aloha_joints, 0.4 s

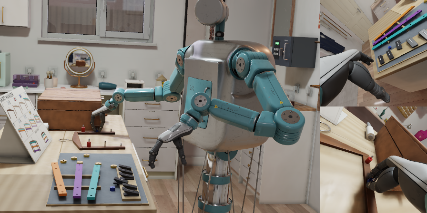R joints -15 48 28 77 38 -48 23, 331 -687 27, 4 0 -100, 70 -71 3, 10, tips 15 34 124, 24 59 125, 6 61 125. L joints 3 57 -17 135 28 -76 46, 380 291 125, 0 0 -100, -100 0 0, 96, tips 15 12 123, 21 -106 124, 4 -106 125. Torso joints 410. Base. Camera 1002 1556 530, -41 -90 -15, -91 41 5
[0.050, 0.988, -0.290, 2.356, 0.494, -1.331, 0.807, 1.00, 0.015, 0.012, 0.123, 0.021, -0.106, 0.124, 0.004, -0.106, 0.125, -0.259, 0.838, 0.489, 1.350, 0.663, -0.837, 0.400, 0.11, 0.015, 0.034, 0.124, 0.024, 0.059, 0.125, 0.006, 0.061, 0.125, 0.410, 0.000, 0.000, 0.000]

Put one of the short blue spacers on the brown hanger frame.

[0.052, 0.986, -0.292, 2.356, 0.493, -1.333, 0.807, 1.00, 0.015, 0.012, 0.123, 0.021, -0.106, 0.124, 0.004, -0.106, 0.125, -0.255, 0.837, 0.484, 1.342, 0.663, -0.833, 0.398, 0.12, 0.015, 0.034, 0.124, 0.024, 0.060, 0.125, 0.006, 0.062, 0.125, 0.410, 0.000, 0.000, 0.000]
